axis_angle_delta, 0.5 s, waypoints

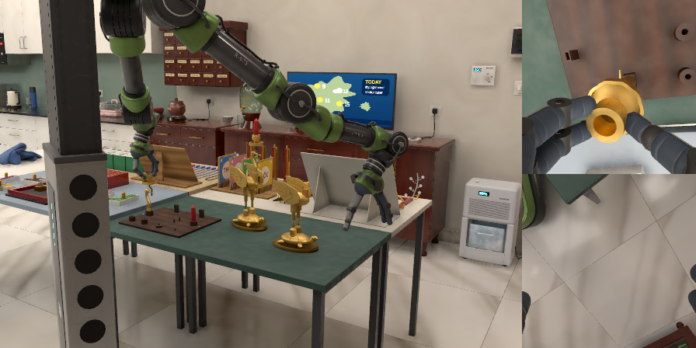R 629 -259 932, 0 0 -100, 100 0 0, 126, tips 0 -75 146, 12 74 147, -12 74 147. L 283 745 912, 24 4 -97, -95 -21 -24, 22, tips 0 20 145, 12 -19 146, -12 -19 146. Base. Camera -312 -1371 1377, 46 86 -21, 88 -47 1

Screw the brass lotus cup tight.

right position: 0.0 0.0 0.0; rotation: 0.62 -0.78 0.00 0.1
left position: 0.1 -0.2 2.0; rotation: 0.65 -0.56 0.52 0.8; gripper: 4.4; thumb: 0.0 1.1 0.0; index: 0.0 -1.1 0.0; middle: 0.0 -1.1 0.0
base: 0.0 0.0 0.0
